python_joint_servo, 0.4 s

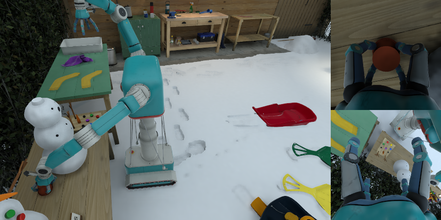R joints 161 51 -122 64 151 -115 -53, 366 -206 710, 0 0 -100, 0 100 0, 126, tips 0 -73 123, 72 0 123, 0 72 123, -72 0 123. L joints 66 55 -100 48 -65 31 -50, 609 498 47, 40 -2 -92, 61 -74 28, 58, tips 0 36 123, 36 0 122, 0 -36 123, -36 0 122. Torso joints 384. Base. Camera -10 1092 1028, -10 -78 -62, -99 11 1
right.servo_j([2.809, 0.896, -2.127, 1.112, 2.640, -2.007, -0.931])
right.gripper.move(0.126)
right.move_thumb(0.000, -0.073, 0.123)
right.move_index(0.072, 0.000, 0.123)
right.move_middle(0.000, 0.072, 0.123)
right.move_ring(-0.072, 0.000, 0.123)
left.servo_j([1.149, 0.968, -1.752, 0.841, -1.134, 0.533, -0.872])
left.gripper.move(0.058)
left.move_thumb(0.000, 0.036, 0.123)
left.move_index(0.036, 0.000, 0.122)
left.move_middle(0.000, -0.036, 0.123)
left.move_ring(-0.036, 0.000, 0.122)
torso.move(0.384)
base.move(0.000, 0.000, 0.000)

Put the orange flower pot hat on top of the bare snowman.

right.servo_j([2.809, 0.897, -2.127, 1.115, 2.640, -2.006, -0.930])
left.servo_j([1.319, 1.207, -1.923, 1.212, -1.277, 0.431, -0.748])
left.gripper.move(0.041)
left.move_thumb(0.000, 0.022, 0.120)
left.move_index(0.020, 0.000, 0.119)
left.move_middle(0.000, -0.021, 0.120)
left.move_ring(-0.021, 0.000, 0.119)
